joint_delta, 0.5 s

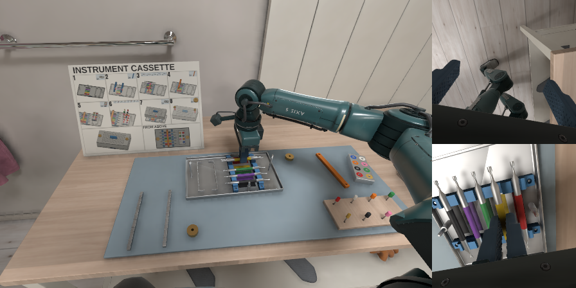R joints 72 49 -76 92 -102 91 -34, 496 -264 877, 0 0 -100, 97 -25 0, 8. L joints 114 101 -102 127 -87 102 -101, 287 423 982, 0 1 -100, 79 -62 0, 110. Torso joints 372. Base. Camera 109 -30 1309, 71 -27 -65, -35 -94 0

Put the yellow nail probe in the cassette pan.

R499504500503500498499492 B500500500
